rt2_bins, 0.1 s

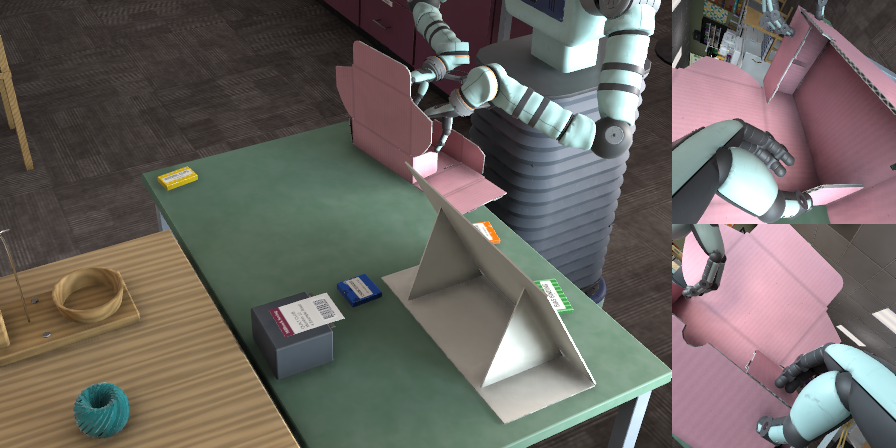R 383 -100 871, 57 18 -80, 80 6 59, 35, tips 13 18 104, 18 63 105, 4 69 105. L 444 106 884, 35 15 -92, -50 87 -5, 30, tips 13 -18 105, 18 -61 106, 3 -59 105. Base. Camera 1421 1504 1901, -37 -71 -59, -88 47 0

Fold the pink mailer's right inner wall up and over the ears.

0 128 128 128 128 128 128 192 128 128 128 128 128 128 128 128 128 122 130 138 122 127 131 137 128 132 129 128 124 129 128 123 128 128 128 128
